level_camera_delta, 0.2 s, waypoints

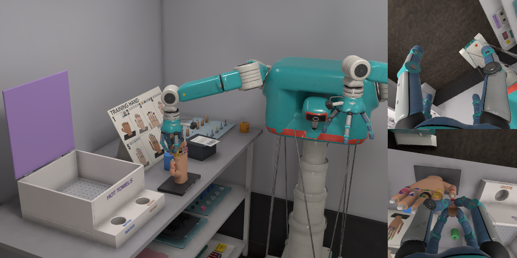R -82 742 1711, 1 100 0, -90 0 -44, 13, tips 0 -12 123, 13 0 123, 0 14 122, -13 0 123. L 494 572 1452, 0 100 0, -93 0 36, 126, tips 0 73 123, 73 0 123, 0 -73 123, -73 0 123. Base. Camera 921, 0 36 93, 100 0 0

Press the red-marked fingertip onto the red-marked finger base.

R501504500500496501487t500516491i476500485m500477486r524500485 L500500500500500500500 B500500500
